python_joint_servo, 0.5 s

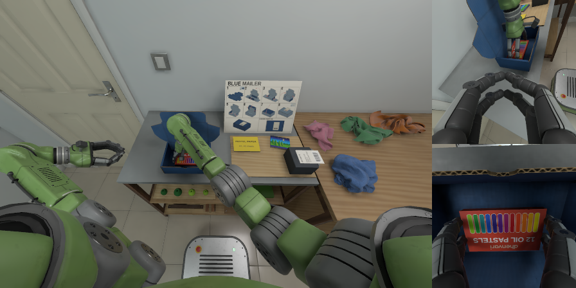R joints -39 28 44 28 43 -124 -8, 518 151 881, 0 0 -100, 0 100 0, 126, tips 18 -77 145, 18 75 146, -18 75 146, -18 -77 145. L joints 57 -8 91 23 128 -159 48, 448 410 1035, 47 -67 -57, -88 -35 -32, 0, tips 18 8 146, 18 -5 146, -18 -6 146, -18 7 146. Torso joints 696. Base. Camera 108 4 1535, 61 0 -79, 1 -100 0
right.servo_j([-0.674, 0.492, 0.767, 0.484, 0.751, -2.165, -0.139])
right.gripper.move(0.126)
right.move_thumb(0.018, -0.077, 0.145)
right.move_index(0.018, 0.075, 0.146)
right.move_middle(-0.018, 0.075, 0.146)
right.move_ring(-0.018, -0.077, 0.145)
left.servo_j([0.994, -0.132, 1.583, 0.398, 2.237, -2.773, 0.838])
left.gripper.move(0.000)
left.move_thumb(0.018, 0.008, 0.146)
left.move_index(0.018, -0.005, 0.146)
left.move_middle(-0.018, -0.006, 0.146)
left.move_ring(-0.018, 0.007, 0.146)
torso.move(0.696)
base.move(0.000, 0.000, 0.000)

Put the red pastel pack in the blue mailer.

right.servo_j([-0.673, 0.490, 0.761, 0.489, 0.746, -2.152, -0.146])
right.move_thumb(0.018, -0.080, 0.143)
right.move_index(0.018, 0.077, 0.145)
right.move_middle(-0.018, 0.077, 0.145)
right.move_ring(-0.018, -0.080, 0.143)
left.servo_j([0.993, -0.130, 1.580, 0.398, 2.236, -2.773, 0.838])
left.move_thumb(0.018, 0.005, 0.145)
left.move_index(0.018, -0.001, 0.144)
left.move_middle(-0.018, -0.003, 0.144)
left.move_ring(-0.018, 0.003, 0.145)
